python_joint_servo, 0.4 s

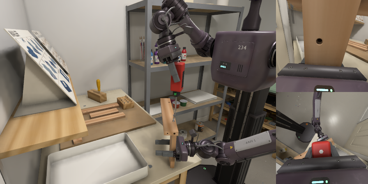R joints 130 7 -119 72 -63 65 39, 502 37 413, -24 31 -92, 82 58 -1, 42. L joints 49 29 -117 79 59 -14 -117, 562 12 87, 85 -52 -3, -52 -85 1, 59. Torso joints 785. Base. Camera 893 485 574, -41 -84 -36, -90 44 -1
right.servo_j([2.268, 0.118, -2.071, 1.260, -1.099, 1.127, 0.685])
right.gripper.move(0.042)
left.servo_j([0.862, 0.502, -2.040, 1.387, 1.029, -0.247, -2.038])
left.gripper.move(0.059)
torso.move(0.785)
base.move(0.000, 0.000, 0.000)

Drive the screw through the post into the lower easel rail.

right.servo_j([2.250, 0.122, -2.066, 1.267, -1.092, 1.104, 0.690])
right.gripper.move(0.032)
left.servo_j([0.865, 0.504, -2.038, 1.392, 1.021, -0.249, -2.031])
left.gripper.move(0.050)
